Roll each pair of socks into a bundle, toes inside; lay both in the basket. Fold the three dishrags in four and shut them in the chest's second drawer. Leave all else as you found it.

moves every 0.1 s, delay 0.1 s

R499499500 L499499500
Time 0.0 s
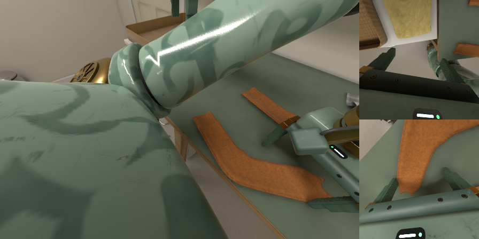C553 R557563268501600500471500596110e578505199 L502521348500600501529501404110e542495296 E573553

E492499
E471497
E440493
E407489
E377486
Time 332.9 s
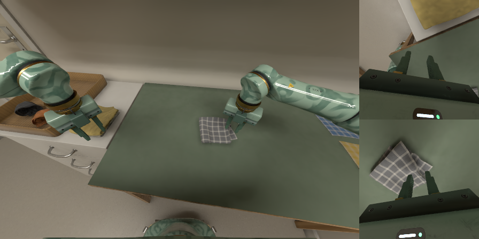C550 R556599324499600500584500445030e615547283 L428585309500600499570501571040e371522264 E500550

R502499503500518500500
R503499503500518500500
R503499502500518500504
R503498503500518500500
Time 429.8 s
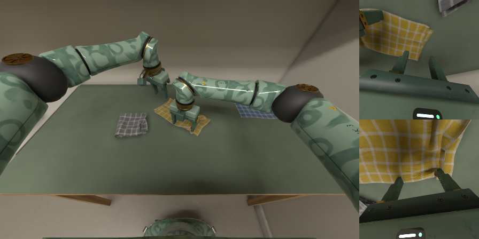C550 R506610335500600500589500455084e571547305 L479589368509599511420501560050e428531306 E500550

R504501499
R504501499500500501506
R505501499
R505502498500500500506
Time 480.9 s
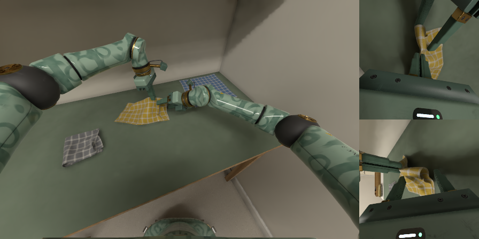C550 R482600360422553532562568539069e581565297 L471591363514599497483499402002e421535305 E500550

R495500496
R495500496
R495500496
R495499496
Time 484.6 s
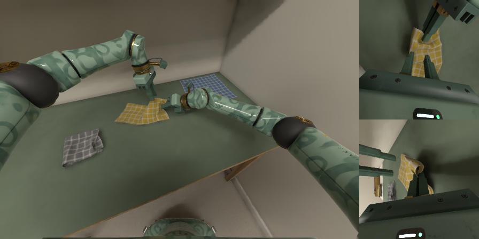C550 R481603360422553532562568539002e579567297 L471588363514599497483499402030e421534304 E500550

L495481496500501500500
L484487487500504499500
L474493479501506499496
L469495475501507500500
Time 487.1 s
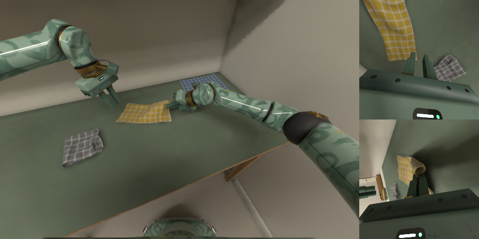C550 R488601358426561529567572518002e585561298 L439578338514599496457503410019e385528283 E500550

R515498492490506499500
R518499488491507499500
R520499485491507498500
R520499484491507498500
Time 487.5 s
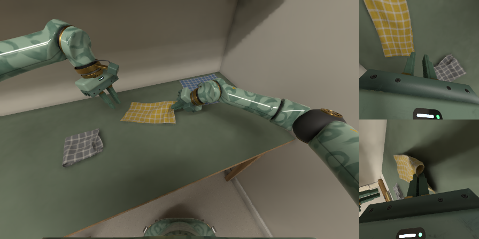C550 R495600355430566527569572502002e590559296 L439578338514599496457503410019e385528283 E500550

R519500484491507498500
R520500484491507498500
R520500485491507498500
R519500485491507499500
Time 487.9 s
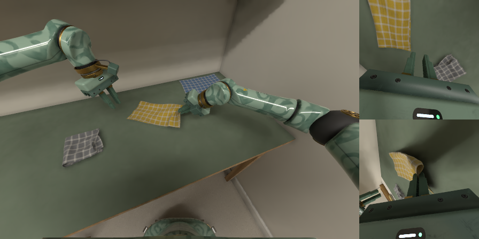C550 R503600348435571525570570485002e598557293 L439578338514599496457503410019e385528283 E500550

R517501485494506498500
R516501486497505498500
R515501486498504498500
R515502485499504498500
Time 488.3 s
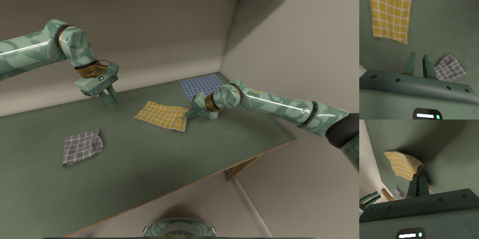C550 R511600343439575525570566473002e605555290 L439578338514599496457503410019e385528283 E500550

R514502485499504497500
R514501486499504498500
R514501487499504498500
R515502486499504498500
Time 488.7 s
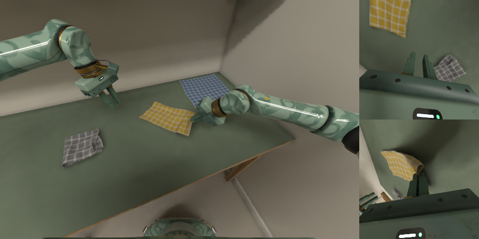C550 R517601337442577527570564468002e610555285 L439578338514599496457503410019e385528283 E500550

R516503484499504498500
R518503484499503498500
R519503484499503498500
R519504483498503498500
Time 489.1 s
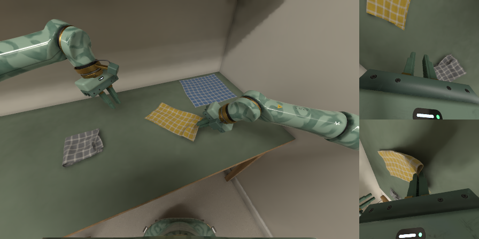C550 R523602330446579529570561463002e616554280 L439578338514599496457503410019e385528284 E500550

R519504483499503498500
R517504484499503499500e514494485
R511502490
hold
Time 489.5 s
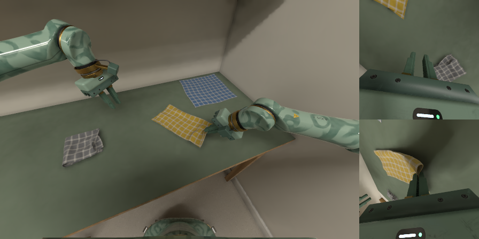C550 R531604324449580531569560459002e622552273 L439578338514599496457503410019e385528284 E500550

L500499500
hold
hold
R497493501498503497500
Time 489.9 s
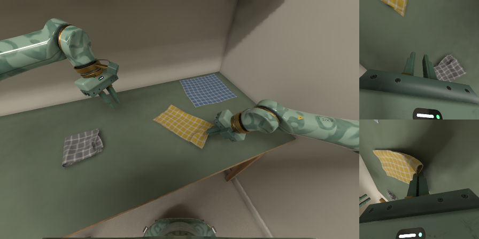C550 R532604323449581530569559459002e623552272 L439578338514599496457503410019e385528284 E500550

R494486503497505495500
R492482503496506494500
R492482503496506494500
R493483503496506494500
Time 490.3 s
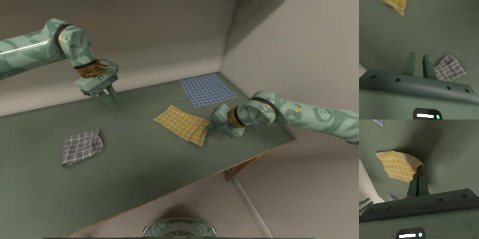C550 R530598324456585530570553451002e620550277 L439578338514599496457503410019e385528283 E500550

R492484504496505494500
R491486505496503494500
R489488506496501494500
R489490506495500494500
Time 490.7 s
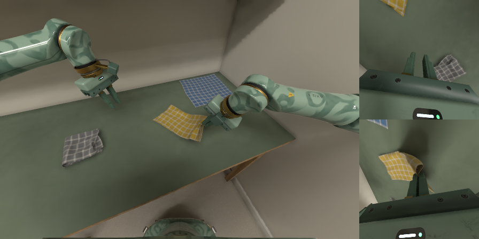C550 R526592326465590527571544445002e614545285 L439578338514599497457503410019e385528284 E500550

R489490507495500493500
R489490507495500493500
R488490506496500494500
R488490506496500494500
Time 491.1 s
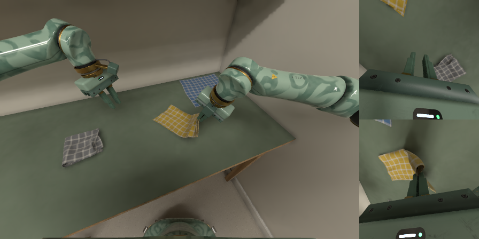C550 R521588329474594520574533442002e605539293 L439578338514599497457503410019e385528283 E500550

R489490507495500494500
R488492508495500494500
R487496508496500494500
R486497508496500494500
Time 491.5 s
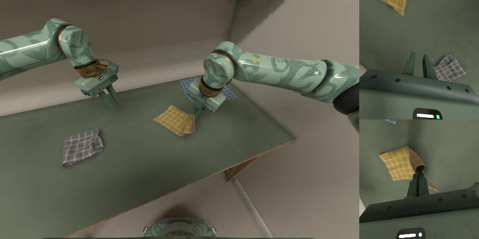C550 R516585332482597514577522440002e595534299 L439578338514599497457503410019e385528283 E500550

R486496508496500494500
R486496508495500494500
R486497508496500494500
R486497508496500494500
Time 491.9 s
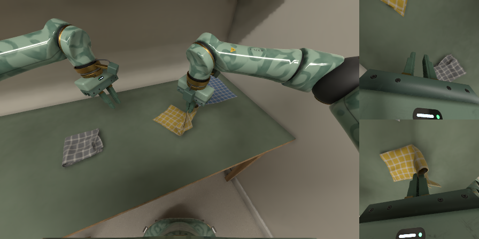C550 R510583336491599507578511438002e583530303 L439578338514599497457503410019e385528284 E500550

R487497508496500494500
R492497505497500496500
hold
hold
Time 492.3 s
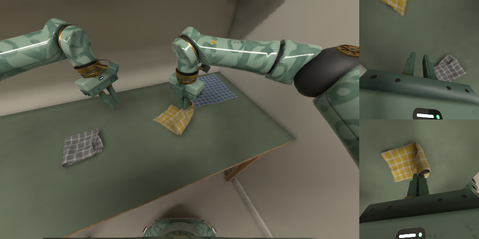C550 R506583339498600502578503438002e572527305 L439578338514599496457503410019e385528283 E500550

hold
hold
hold
R500499499
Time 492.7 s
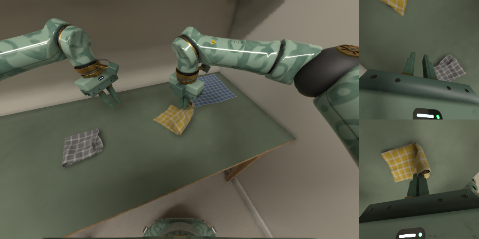C550 R506583339498600502579503438002e572527305 L439578338514599496457503410019e385528283 E500550

hold
hold
hold
hold
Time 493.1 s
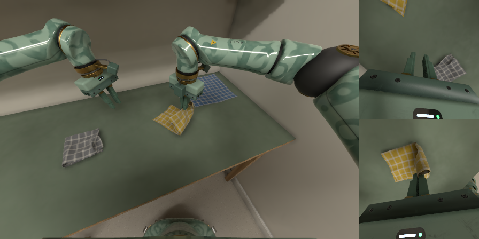C550 R506583339498600502579503438002e572527305 L439578338514599496457503410019e385528283 E500550

hold
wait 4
R501500500
R502500500 B500500502
R504499499500501500500 B500500504
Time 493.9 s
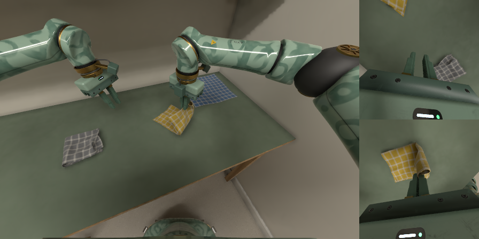C550 R506583339498600502579503438002e572527305 L439578338514599496457503410019e385528284 E500550

R506499499 B500500506
R508499499500502500500 B500500507
R509500499 B500500509
R510499499500502499500 B500500511
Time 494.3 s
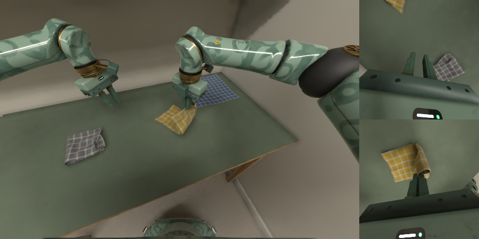C550 R509583339497600502577503437002e575527305 L439578338514599496457503410019e385528284 E500550

R512499498500503499500 B500500513
R514499498500503500500 B500500515
R516500498500503500500 B500500517
R516500498499504500500 B500500518
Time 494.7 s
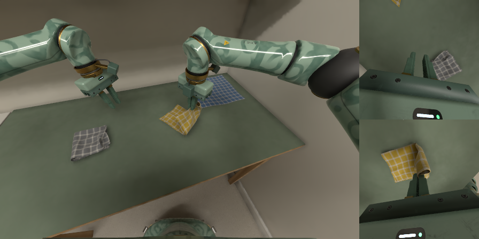C550 R514583338498600503575503434002e579527304 L439578338514599496457503410019e385528284 E500550

R517499497499504500500 B500500519
R519499497500504500500 B500500520
R520499496500504500500 B500500521
R521499496500504499500 B500500522
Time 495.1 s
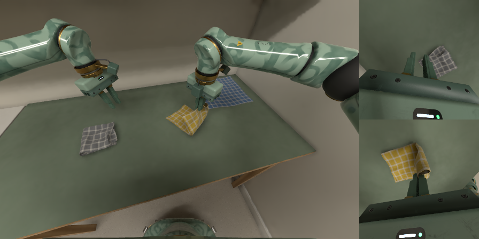C550 R522583337498600502571503429002e586527302 L439578338514599496457503410019e385528284 E500550

R522500496500504499500 B500500523
R522500495500505500500 B500500524
R522499494500505500500 B500500525
R523499494500505500500 B500500525
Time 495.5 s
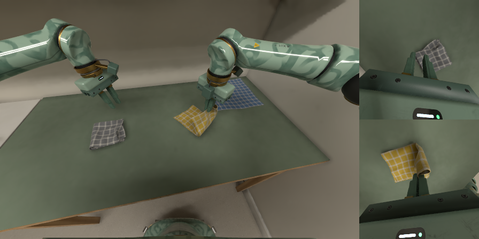C550 R531583336498600503566503425002e594527298 L439578338514599496457503410019e385528285 E500550

R523499494499505500500 B500500525
R523500493499505500500 B500500525
R522500493500505499500 B500500525
R522499493500505499500 B500500525
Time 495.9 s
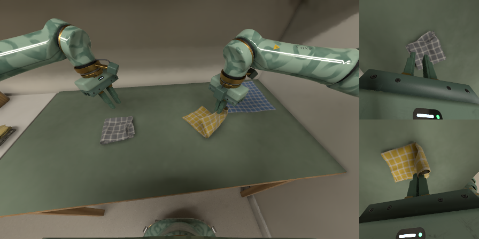C550 R540583333498600502560503420002e603528294 L439578338514599496457503410019e385528284 E500550

R522499492500505500500 B500500525
R522499492500505500500 B500500524
R521500492500504500500 B500500523
R520500491499504500500 B500500523
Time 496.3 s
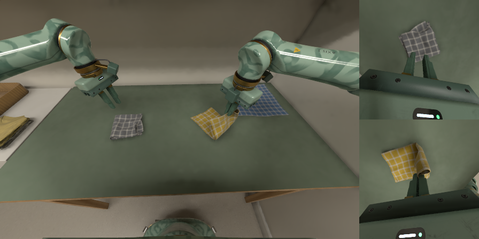C550 R549583330498600503554503416002e610528288 L439578338514599497457503410019e385528284 E500550

R518500491499504500500 B500500522
R517499492500504499500 B500500521
R517499492500504499500 B500500520
R516499492500504500500 B500500519
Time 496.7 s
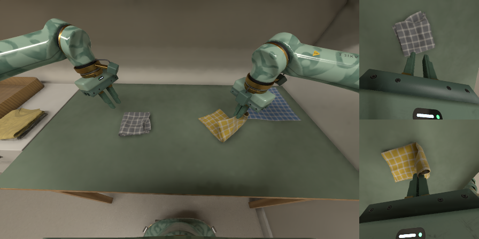C550 R557583327499600503550503413002e616529283 L439578338514599496457503410019e385528284 E500550

R514500493500503500500 B500500517
R513500493500503500500 B500500515
R512500494499503500500 B500500514
R510499494 B500500512
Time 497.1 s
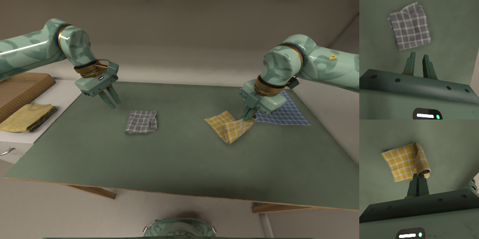C550 R563583324499600503545503411002e621529278 L439578338514599496457503410019e385528284 E500550

R508499495500502500500 B500500511
R507499496 B500500509
R506500497500502500500 B500500507
R504500497 B500500505
